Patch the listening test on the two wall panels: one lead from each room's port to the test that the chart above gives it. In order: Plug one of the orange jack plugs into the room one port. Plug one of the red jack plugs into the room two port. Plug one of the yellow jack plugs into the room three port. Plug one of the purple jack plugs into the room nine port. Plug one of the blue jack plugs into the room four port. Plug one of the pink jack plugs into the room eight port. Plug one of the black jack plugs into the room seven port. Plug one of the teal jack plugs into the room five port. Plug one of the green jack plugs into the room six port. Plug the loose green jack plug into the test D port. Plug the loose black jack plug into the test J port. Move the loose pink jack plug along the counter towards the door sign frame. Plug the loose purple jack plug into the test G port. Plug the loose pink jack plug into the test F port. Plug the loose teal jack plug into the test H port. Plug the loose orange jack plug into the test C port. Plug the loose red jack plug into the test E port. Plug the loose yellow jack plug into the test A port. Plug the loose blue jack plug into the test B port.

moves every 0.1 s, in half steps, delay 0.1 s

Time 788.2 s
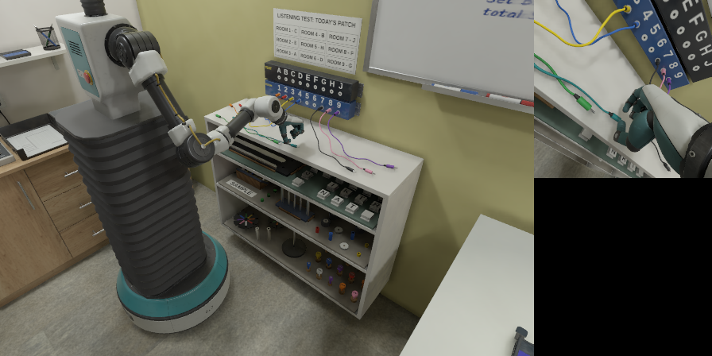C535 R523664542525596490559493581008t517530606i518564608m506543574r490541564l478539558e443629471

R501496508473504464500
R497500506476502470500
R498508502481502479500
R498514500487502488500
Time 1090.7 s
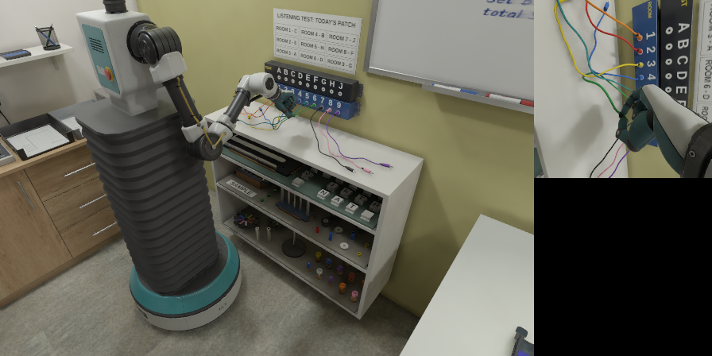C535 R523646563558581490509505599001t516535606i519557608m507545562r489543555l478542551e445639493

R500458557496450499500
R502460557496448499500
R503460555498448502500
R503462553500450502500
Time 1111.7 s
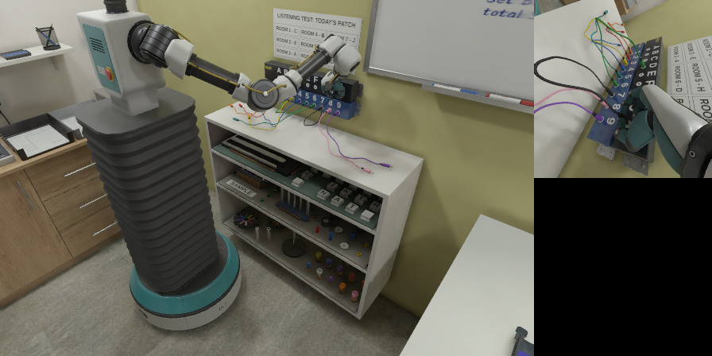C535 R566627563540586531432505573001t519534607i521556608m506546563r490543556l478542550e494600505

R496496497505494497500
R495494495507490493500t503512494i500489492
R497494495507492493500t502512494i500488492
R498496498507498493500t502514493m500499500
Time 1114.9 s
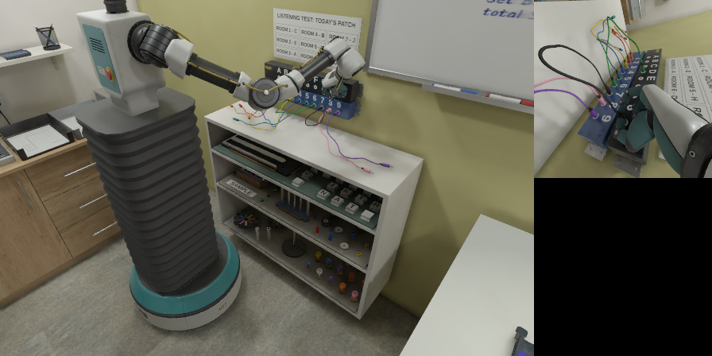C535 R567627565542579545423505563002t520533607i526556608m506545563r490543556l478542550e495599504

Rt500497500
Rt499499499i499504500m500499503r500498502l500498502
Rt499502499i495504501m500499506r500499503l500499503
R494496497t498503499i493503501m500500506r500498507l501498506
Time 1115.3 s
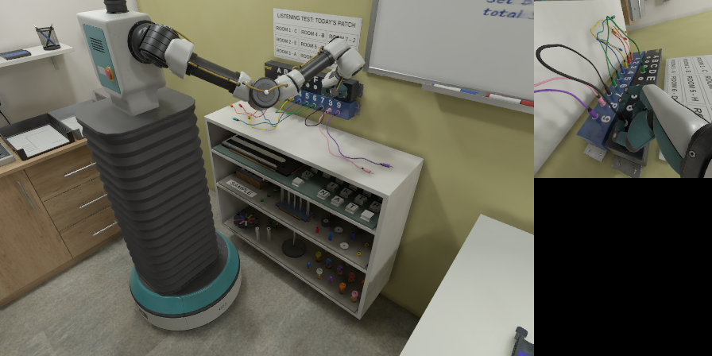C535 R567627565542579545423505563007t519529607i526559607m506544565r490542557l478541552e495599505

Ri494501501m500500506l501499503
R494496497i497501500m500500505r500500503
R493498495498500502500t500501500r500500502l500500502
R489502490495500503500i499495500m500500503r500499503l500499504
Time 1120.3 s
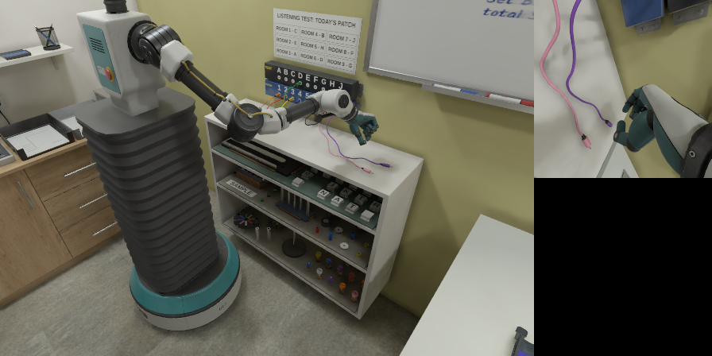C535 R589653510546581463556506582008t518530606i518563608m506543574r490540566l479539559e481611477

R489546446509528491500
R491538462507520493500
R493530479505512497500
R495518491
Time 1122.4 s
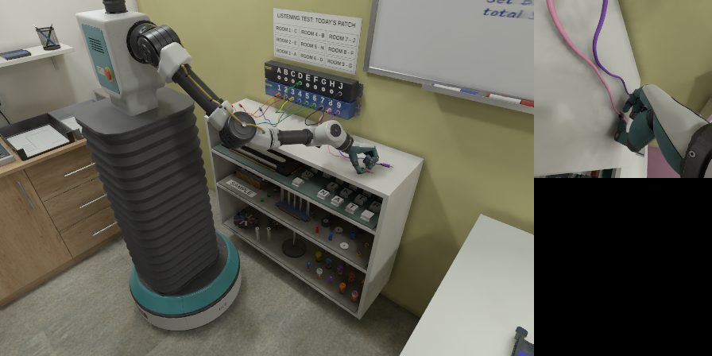C535 R589672497541580457577495564006t516531606i518563608m506543574r490540566l479539559e476618481

Rt501502500i500495500
hold
Rt501497500i500497500
Rt501501499i500497498m500500499r500500499
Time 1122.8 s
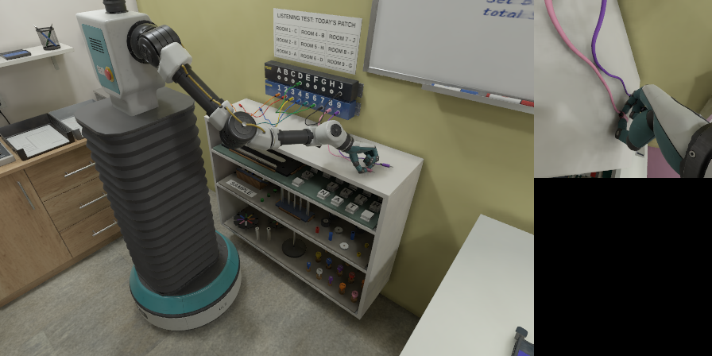C535 R589671497542580458576494564001t516535606i518559608m506543574r490540566l479539559e476618481

Rt501505498i501494497m500500497r500500497l500500498
Rt502508496i502492496m500500497
Rm500500497r500500497l501500497
Rt501508497i501491496m500500497r500500497
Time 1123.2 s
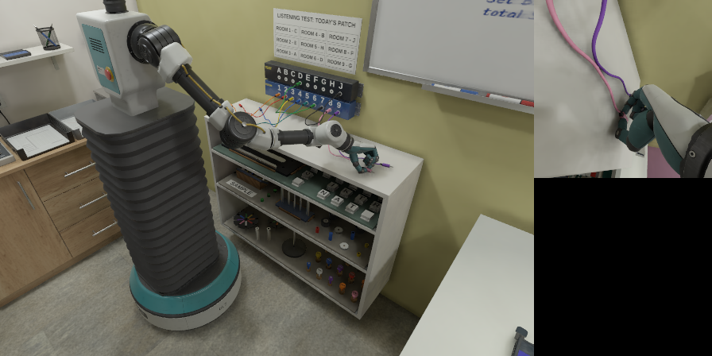C535 R589672497542580458577494564001t517535605i519558607m506543572r490540564l479539558e476618481

Rm500500497l501501498
Rm500500497r500500497l500500498
hold
Ri502491496m500500497r500500497l500500498
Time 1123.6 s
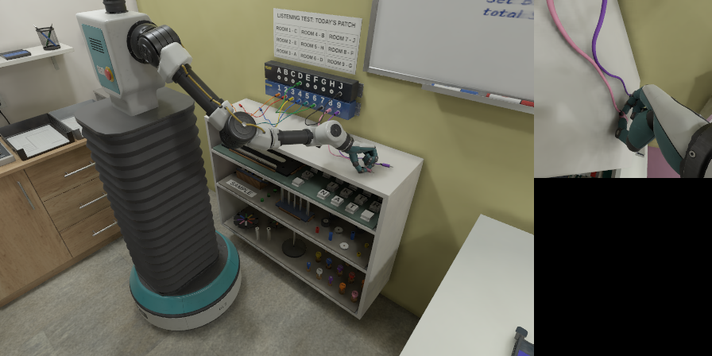C535 R589672497542580458577494564000t517535605i518558607m506543568r491540560l479540555e476618481

R498496502500500500500
Rm500500497r499501498l500501498
R498498500
Rm500501498
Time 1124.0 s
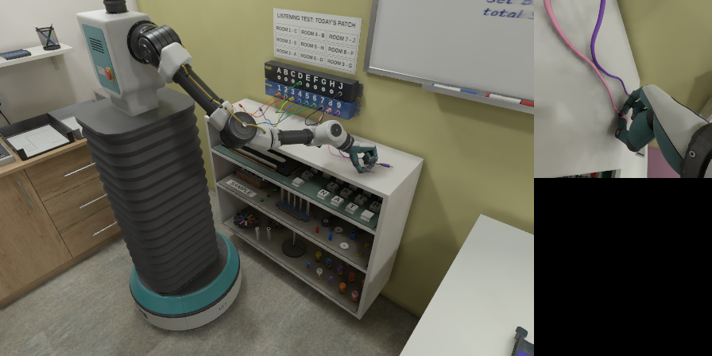C535 R590671497542580458576494564000t517535606i519557608m506543564r490541557l479540552e476618481

R498496502r500501499l500501499
hold
hold
Rm500501500r500502499
hold
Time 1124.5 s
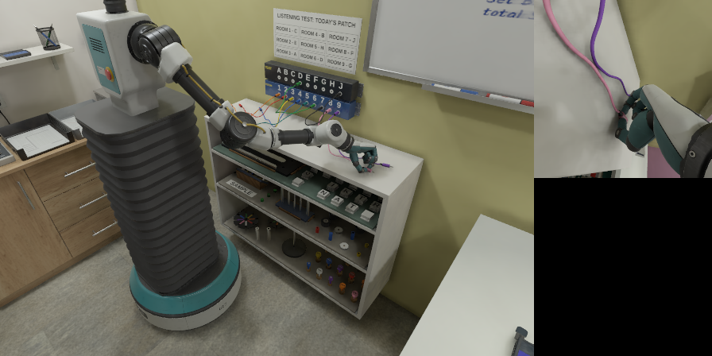C535 R590671497542580458577494564001t517535606i519557608m506544563r490542556l478541551e476618481

Rt500504498i500496498r500501500
Rt500499500i500499500m500499500r500499500
Rt500498500i500502500
Rt500496501i500504500r500499500
Rt500497500
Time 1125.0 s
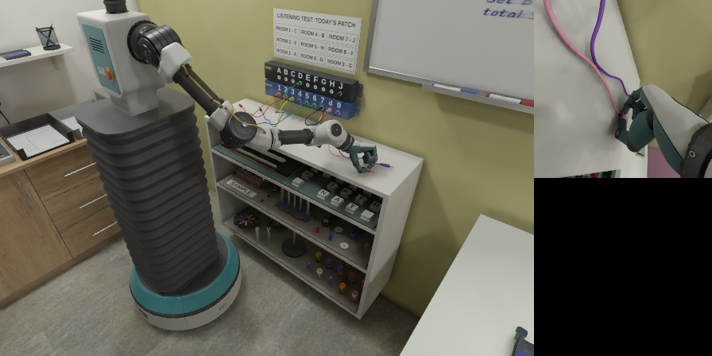C535 R590671497542580458576494564002t517534606i519558608m506544563r490542556l478541551e476618481

Rt500499500
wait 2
R496496501
R492498501
R490500501i500501500m500500502r500499502l500499501
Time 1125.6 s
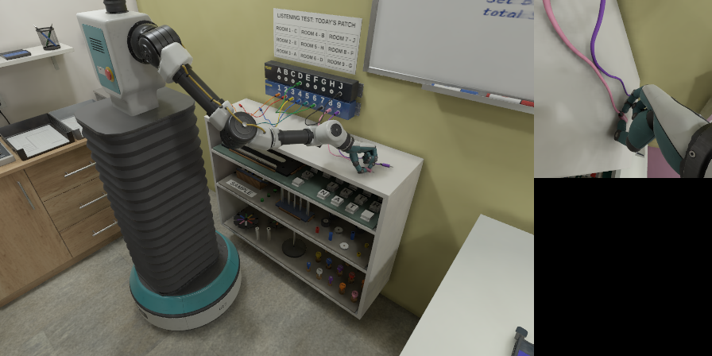C535 R590671497542580458577494564006t517532606i519561608m506544563r490542556l478541551e476618481

R492500503
R494502503i500501500l500500501
R495504503i500501500
R496506501t501500500
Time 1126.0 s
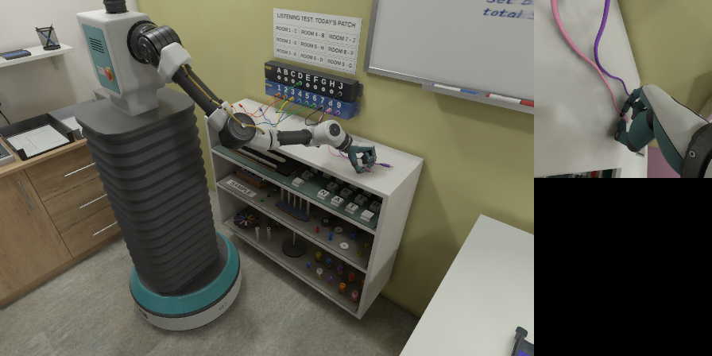C535 R588671497542580458576494564006t516532606i519562608m506544565r490541558l478541552e475618480

hold
hold
Rt502504501i500496501m500500510r500499508l501498507
hold
Rt501504501i500496501m500500507
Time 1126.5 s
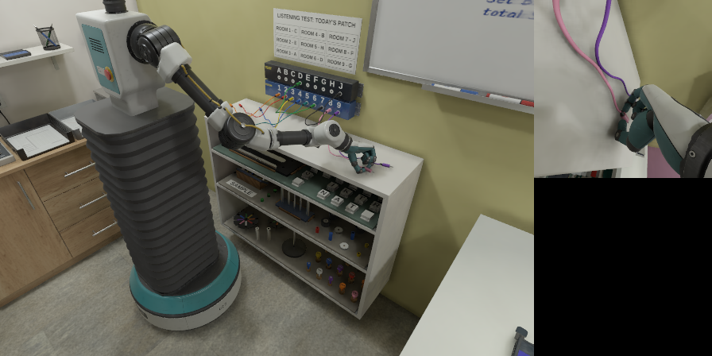C535 R588672497542580458576494564005t516533606i519562607m506544567r490540560l478540554e475618480

Ri500495500
Rt501497500i500499500
Rt501500499i500497498m500500499r500501499
R496506499t501504497i501494496m500500497r500500497l500500498
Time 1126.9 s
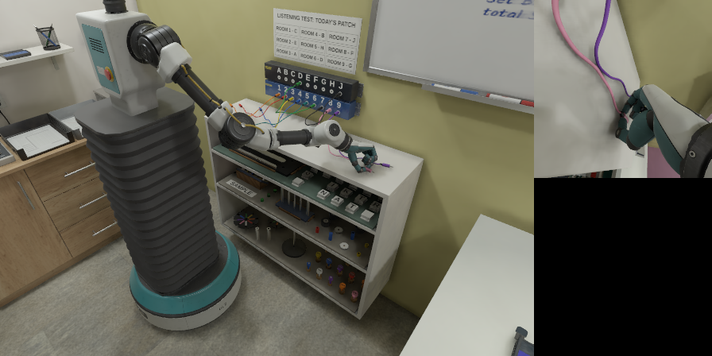C535 R588671498542580458576494564001t517535606i518559608m506543574r490540566l479539559e475618480

Rt502507497i502492496l501500497
Rm500500497r500500497
Rt502507497i501492497m500500497r500500497l501501497
Rm500500497r500500497
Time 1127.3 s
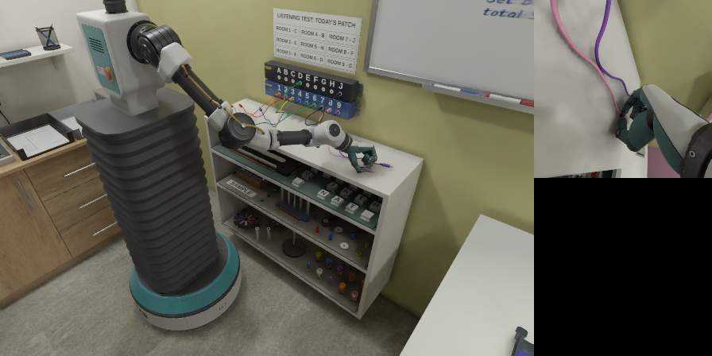C535 R588672497542580458576494564001t517536605i519559607m506544571r490540563l479539557e475619480

Rm500500497r500500497l500500498
Rm500500497r500500497l500500498
hold
Rm500500497r499501498l500501498
R498502502t502510495i502490495
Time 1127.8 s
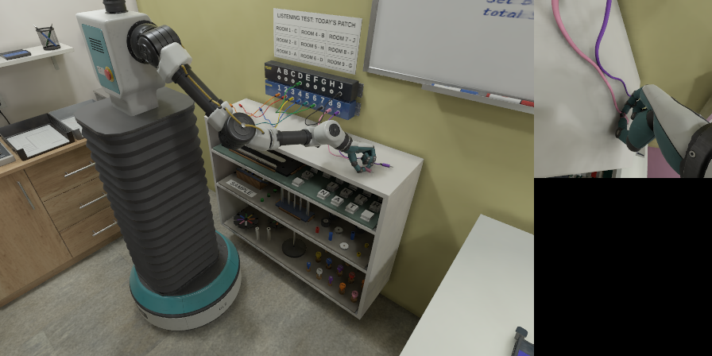C535 R588672498542580458576494564001t517536605i518559607m506544566r491540558l479540553e475619480

R497484506498498502500t503516491i503484491m500501498r500502499l500501499
R496464514498494502500t503517490i504483490l500501499
R497442534496484501500t502517490i503484490m500501499r500501499
R494430556494472503500t502513493i502488493m500501498r499501499l500501499
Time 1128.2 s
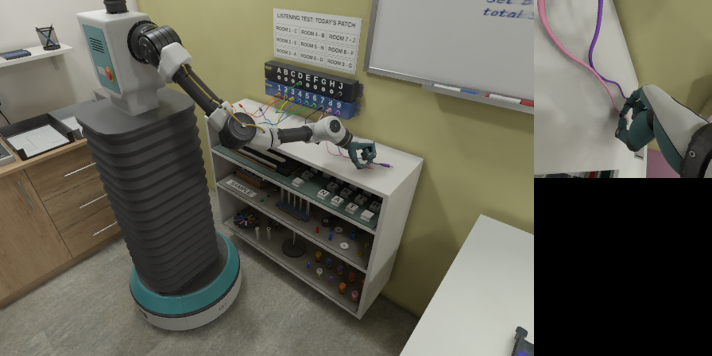C535 R588667500542580458574496567001t517535606i518558608m506545564r490542557l478541551e475618479

R490420573493462505500t501509496i502491496r499501498
R485412579491456507500t501511495i502490495
R481412580491452507500t501513493i502488493r500501500
R475414577493452505500t502514492i502486491m500500501
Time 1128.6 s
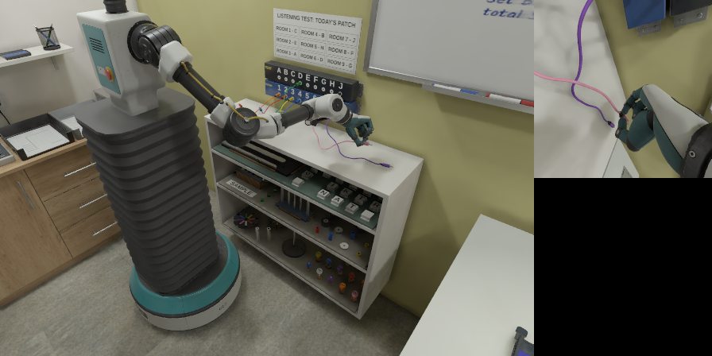C535 R586651516550580467552503585001t517536606i519558608m506545562r490543555l478542551e479613476

R470418573493452505500t503516490i504484489
R466420570493452505500t503518489i504483488
R460424567495452505500t503519488i503482487
R453430566495452503500
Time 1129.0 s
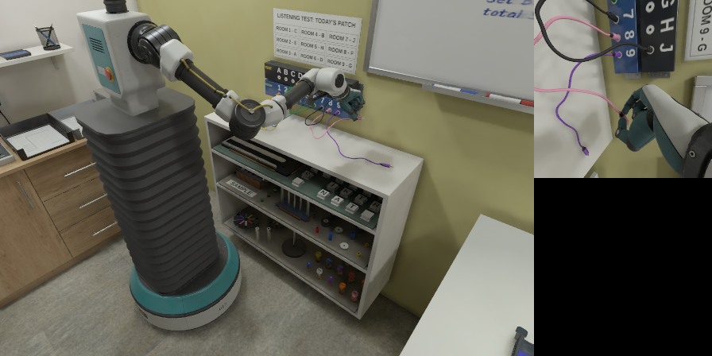C535 R580634532557580482518509598001t517536606i518558608m506545563r490543556l478542551e484606475

R446438567497452504500
R443448565497454504500
R438458566497452504500
R434472568500452502500
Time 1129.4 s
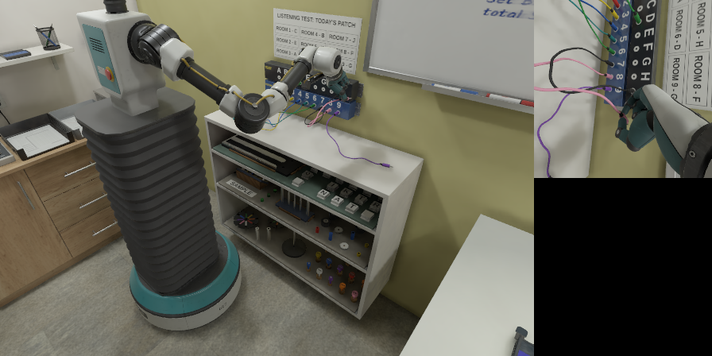C535 R569622547558581500482512598001t517536606i518558608m506545563r490543556l478542551e487603478

R430482571502452502500
R426492571502452502500
R426504571504454503500
R428512565506458503500
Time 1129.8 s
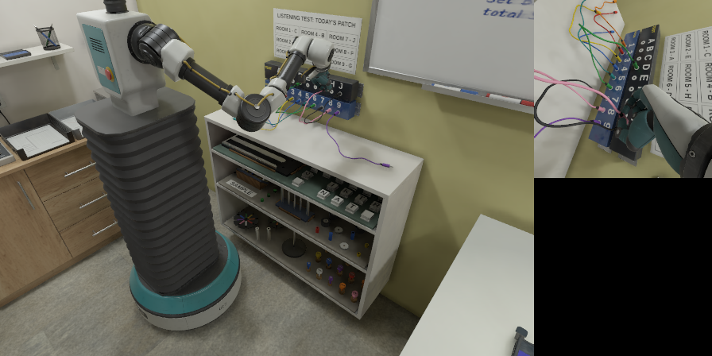C535 R554620563553582522448511585001t517536606i518558608m506545563r490543556l478542551e488605485

R438518556506464503500
R449522547504470503500
R463522537504478503500t503517489i504483489
R476518527504486503500t502513492i503487492m500500499r500500499
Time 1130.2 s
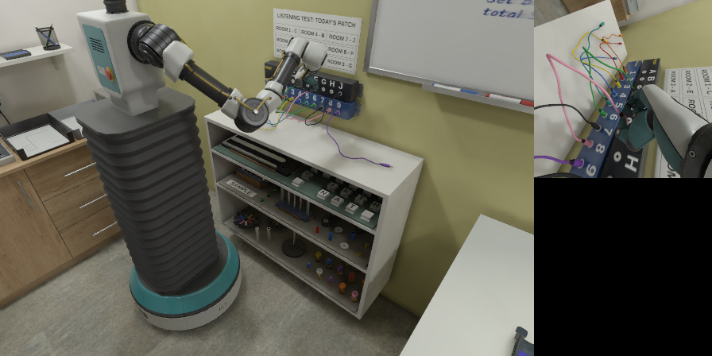C535 R541625575544582537428507569001t517536606i518558608m506545563r490543556l478542551e485612493

R490510517t501508496i502491495
R497504510500498502500
R499500504
Rt501509495m500500501
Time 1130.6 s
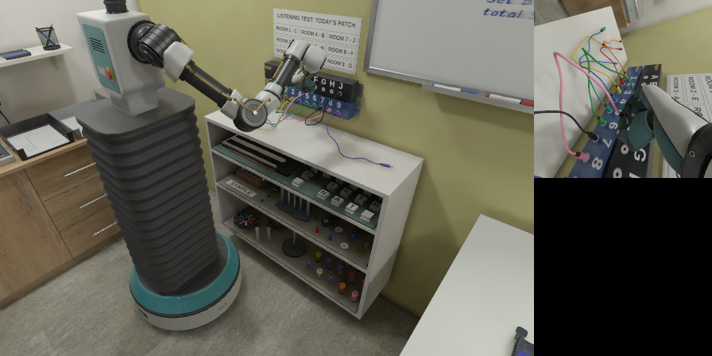C535 R539628579541582540425505566001t517535606i519558608m506545562r490543555l478542550e484614498

R496496499500500498500
R496496499
hold
hold
R507494509500502502500
